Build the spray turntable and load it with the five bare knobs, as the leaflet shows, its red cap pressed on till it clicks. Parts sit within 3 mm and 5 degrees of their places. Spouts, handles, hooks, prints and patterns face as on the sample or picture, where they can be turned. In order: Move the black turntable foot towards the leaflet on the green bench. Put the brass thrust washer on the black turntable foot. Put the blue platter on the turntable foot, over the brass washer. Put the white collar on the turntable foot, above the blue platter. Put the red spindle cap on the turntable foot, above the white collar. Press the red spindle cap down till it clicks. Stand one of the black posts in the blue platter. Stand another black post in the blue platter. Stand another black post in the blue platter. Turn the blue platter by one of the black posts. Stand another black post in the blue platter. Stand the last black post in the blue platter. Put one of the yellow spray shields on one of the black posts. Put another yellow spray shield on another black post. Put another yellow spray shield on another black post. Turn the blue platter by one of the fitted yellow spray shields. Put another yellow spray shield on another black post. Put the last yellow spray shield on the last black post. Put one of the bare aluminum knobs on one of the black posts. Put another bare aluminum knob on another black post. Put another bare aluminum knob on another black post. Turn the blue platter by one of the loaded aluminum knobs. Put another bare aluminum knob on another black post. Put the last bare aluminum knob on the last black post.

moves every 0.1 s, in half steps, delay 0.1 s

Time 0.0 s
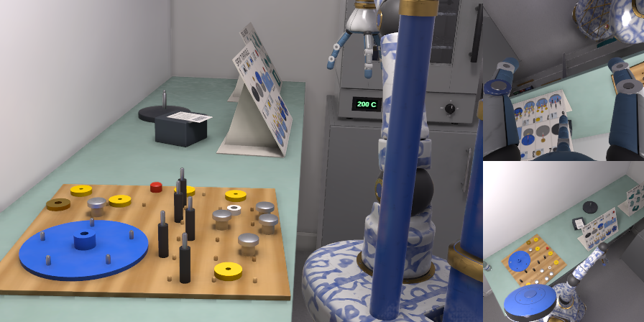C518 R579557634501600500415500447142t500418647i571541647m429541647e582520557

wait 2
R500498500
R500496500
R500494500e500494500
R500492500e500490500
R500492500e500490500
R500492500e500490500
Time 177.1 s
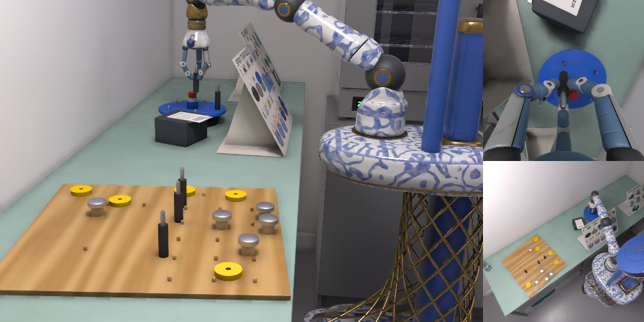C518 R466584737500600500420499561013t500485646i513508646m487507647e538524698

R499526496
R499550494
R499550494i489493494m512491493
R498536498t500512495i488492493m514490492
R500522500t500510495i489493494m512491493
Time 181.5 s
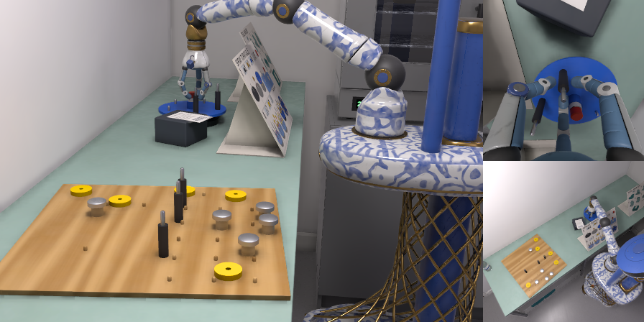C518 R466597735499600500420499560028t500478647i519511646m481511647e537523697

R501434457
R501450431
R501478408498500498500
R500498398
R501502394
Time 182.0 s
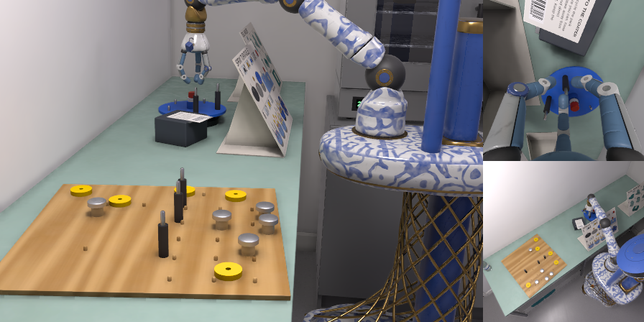C518 R466585721500600500420500561028t500478647i519511646m481511647e540515689

R502502394
R502502394
R502504394
R502504394
R500502394
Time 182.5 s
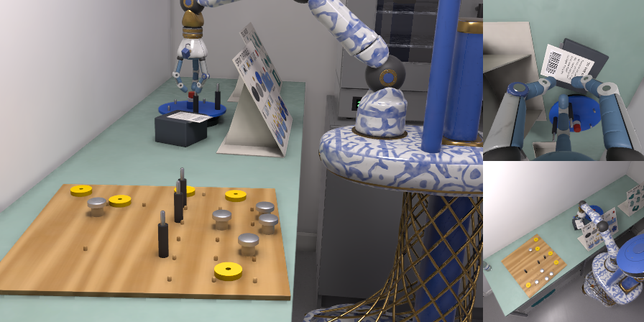C518 R467586689500600500420500561028t500478647i520511646m481511647e545507672

R500502394
R504502395
R506502395
R508504395
R512504396
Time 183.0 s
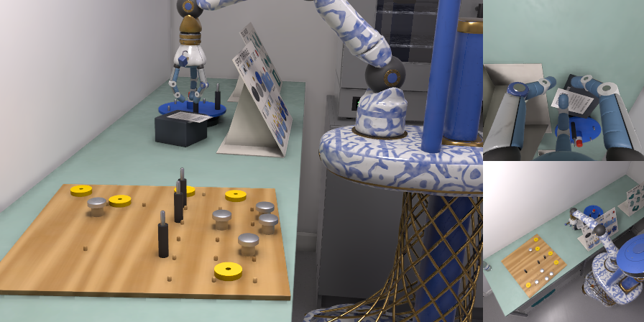C518 R468586663500600500420500561028t500478647i520511646m481511647e547506662

R514502397
R517502395
R517504395
R516502397
R516502397
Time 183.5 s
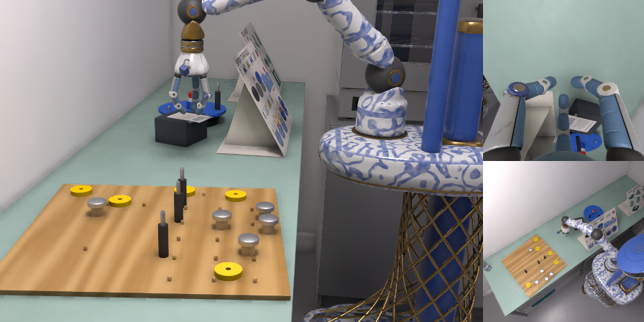C518 R472588633500600500420500560028t500478647i520511646m481511647e549507651

R517504395498498498500
R517504395
R516502397
R518502398
R518504399
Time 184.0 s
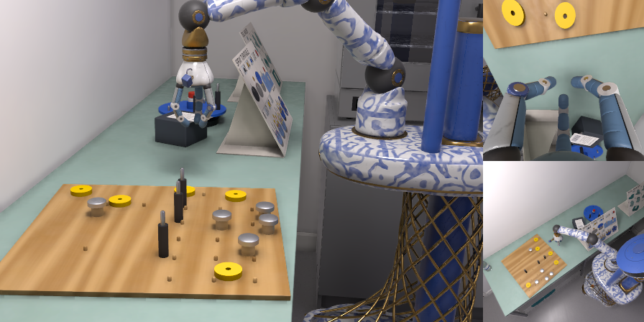C518 R477588602501600500420501560028t500478647i520511646m481511647e549514636

R513504413
R510502435
R507500459
hold
hold
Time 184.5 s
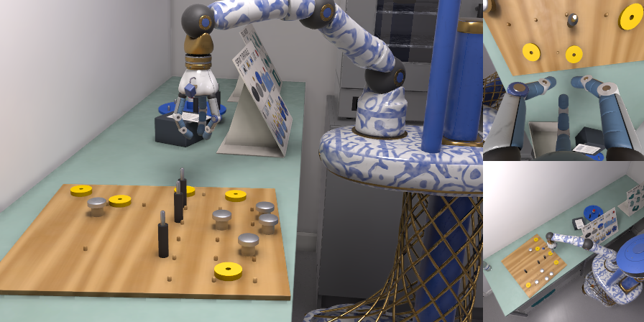C518 R480589584501600500420500560028t500478647i520511646m481511647e548521628

hold
R500500500
hold
B500503500
B500508500
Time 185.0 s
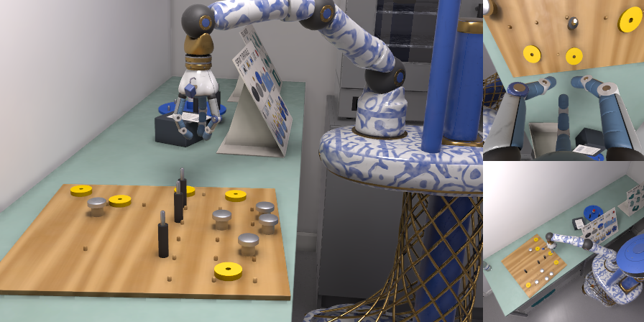C518 R480589583501600500420501560028t500478647i520511646m481511647e548521628

B500514500
B500520500
B500525500
B500530500
B500534500
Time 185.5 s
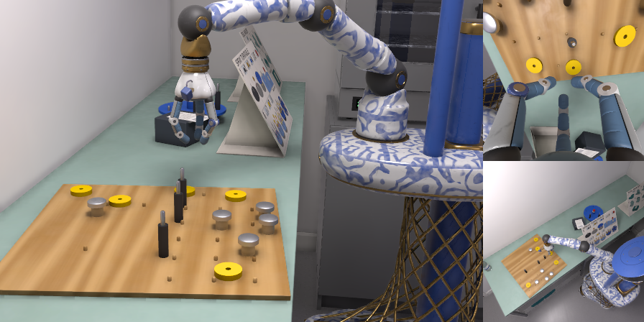C518 R479589571501600500420501560028t500478647i520511646m481511647e546521616

B500537500
B500541500
B500544500
B500545500
B500546500
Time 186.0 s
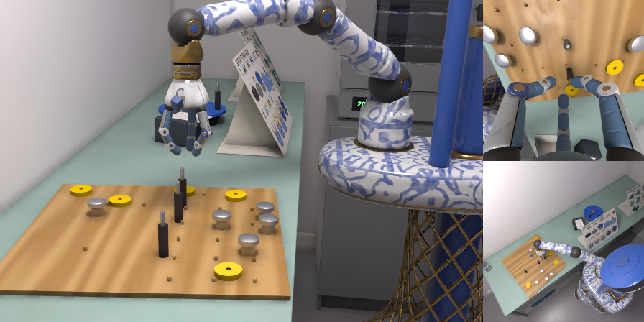C518 R476589548501600500420501560028t500478647i520511646m481511647e543521593

B500547500
B500547500
B500546500
B500544500
B500541500
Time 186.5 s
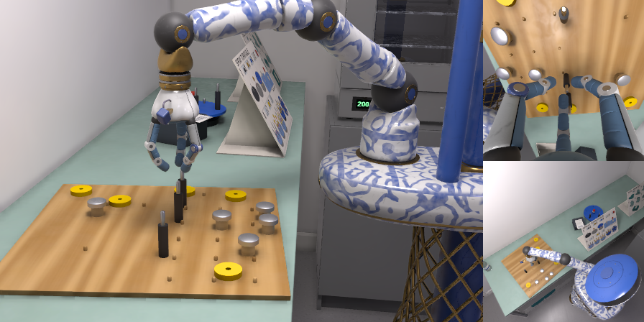C518 R473589525501600500420501560028t500478647i520511646m481511647e541521573

B500539500
B500535500
B500531500
R502498502 B500526500
B500521500
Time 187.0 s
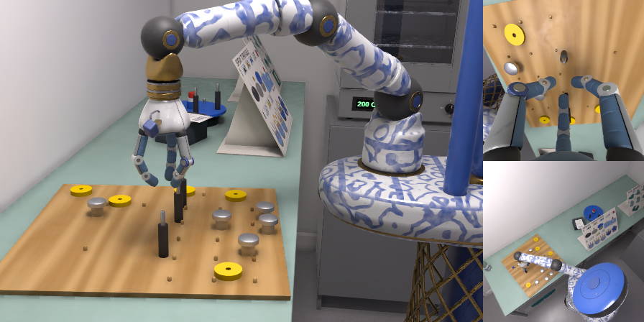C518 R470589506501600500420501560028t500478647i520511646m481511647e538521552

B500515500
B500510500
hold
hold
hold
